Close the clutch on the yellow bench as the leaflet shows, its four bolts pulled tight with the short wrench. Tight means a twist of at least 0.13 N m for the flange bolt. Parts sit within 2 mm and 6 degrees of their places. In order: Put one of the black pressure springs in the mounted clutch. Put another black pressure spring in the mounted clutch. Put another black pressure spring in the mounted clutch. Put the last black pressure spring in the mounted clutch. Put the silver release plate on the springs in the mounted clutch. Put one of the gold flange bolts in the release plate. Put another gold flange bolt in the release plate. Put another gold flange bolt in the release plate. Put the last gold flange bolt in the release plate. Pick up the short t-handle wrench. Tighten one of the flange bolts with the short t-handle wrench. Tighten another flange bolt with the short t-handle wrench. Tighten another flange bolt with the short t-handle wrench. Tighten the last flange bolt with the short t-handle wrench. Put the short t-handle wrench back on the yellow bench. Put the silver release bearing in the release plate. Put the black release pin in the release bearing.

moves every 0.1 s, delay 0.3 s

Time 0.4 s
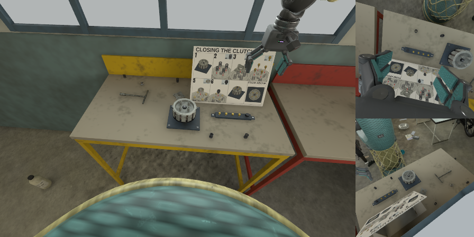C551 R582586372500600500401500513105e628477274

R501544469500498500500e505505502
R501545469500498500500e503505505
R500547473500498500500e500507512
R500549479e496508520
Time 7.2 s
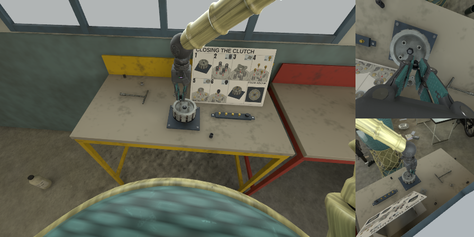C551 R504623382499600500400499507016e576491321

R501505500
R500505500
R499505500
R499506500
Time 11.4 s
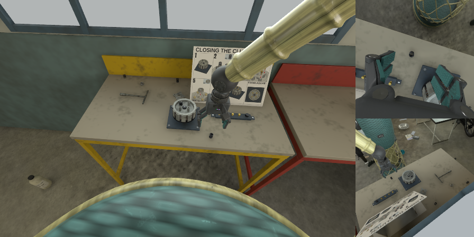C551 R539633348499600501400499507096e595479304

hold
hold
hold
hold
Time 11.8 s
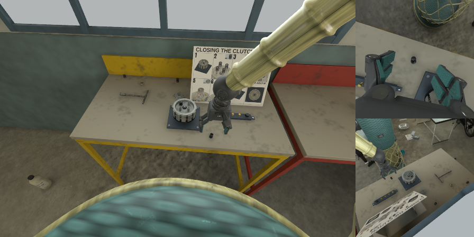C551 R541640346499600500400499507096e592481306

hold
R501515500500500499460
R501528501500500499460
R500527501500499499460
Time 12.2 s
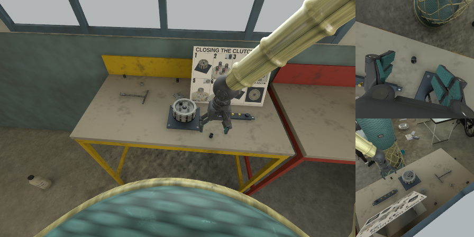C551 R541640346499600500400499507096e592481306

R500518501500500500463e490510513
R501510499
R501505499500500500500
hold
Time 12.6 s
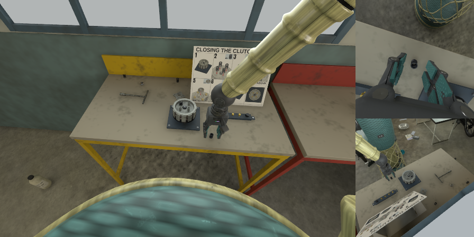C551 R542650346500600500400500506046e586484312

R499500500
R500499499500500500475
hold
R500500500
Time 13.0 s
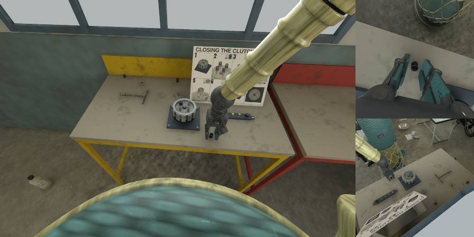C551 R542652346500600500400500507032e584486315

hold
hold
hold
R500488500
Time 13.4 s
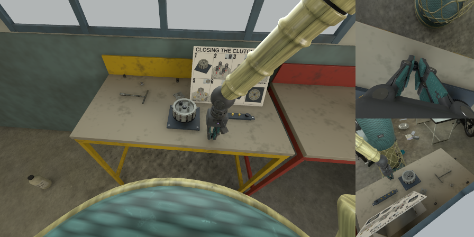C551 R542652346500600500400500507013e584486315

R499474500
R496461502e525484475
R490455507e525486474
R479462515e511492486
R468472522e496499500
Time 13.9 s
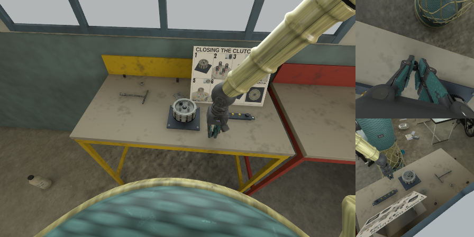C551 R542647346500600500400500507013e588483310

R461479528e485502509
R459482529e481504513
R459483528e480505513
R460483527e480506513
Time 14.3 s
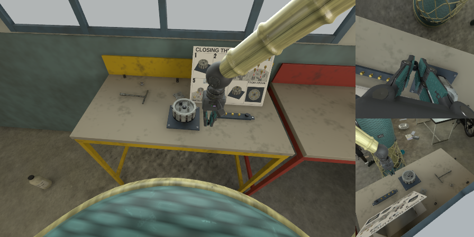C551 R533630352500600500400500507013e592479305

R460484527e479506513
R462487526e478507513
R474500517e482509513
R488512508e488509511
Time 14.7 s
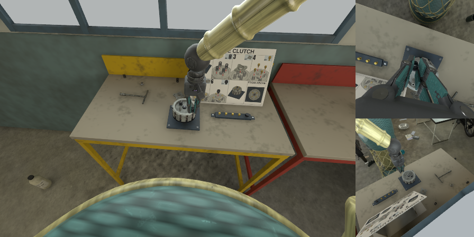C551 R515622363501600499400501507013e583481310

R497513503e494506507
R499507501e498503503
Re499500501
hold
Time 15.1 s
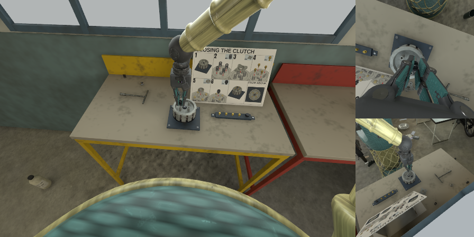C551 R504622371500600499400501506013e575485316

hold
hold
R501500500
R501501500501500500500
